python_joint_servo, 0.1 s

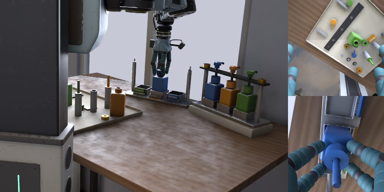R joints 86 30 -105 48 -81 75 31, 612 -292 120, 0 0 -100, -97 25 0, 28, tips 19 -22 131, 19 22 131, -19 22 131, -19 -22 131. L joints 114 38 -95 95 -71 98 -33, 472 145 362, 0 0 -100, 0 -100 0, 112, tips 19 66 131, 19 -66 131, -19 -66 131, -19 66 131. Torso joints 752. Base. Camera -1013 -354 478, 96 7 -28, 9 -99 6
right.servo_j([1.500, 0.528, -1.838, 0.833, -1.405, 1.305, 0.542])
right.gripper.move(0.028)
right.move_thumb(0.019, -0.022, 0.131)
right.move_index(0.019, 0.022, 0.131)
right.move_middle(-0.019, 0.022, 0.131)
right.move_ring(-0.019, -0.022, 0.131)
left.servo_j([1.988, 0.668, -1.666, 1.663, -1.231, 1.703, -0.568])
left.gripper.move(0.112)
left.move_thumb(0.019, 0.066, 0.131)
left.move_index(0.019, -0.066, 0.131)
left.move_middle(-0.019, -0.066, 0.131)
left.move_ring(-0.019, 0.066, 0.131)
torso.move(0.752)
base.move(0.000, 0.000, 0.000)

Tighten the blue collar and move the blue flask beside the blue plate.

right.servo_j([1.489, 0.528, -1.812, 0.825, -1.426, 1.315, -0.125])
right.move_thumb(0.018, -0.022, 0.131)
right.move_middle(-0.019, 0.022, 0.132)
right.move_ring(-0.019, -0.023, 0.132)
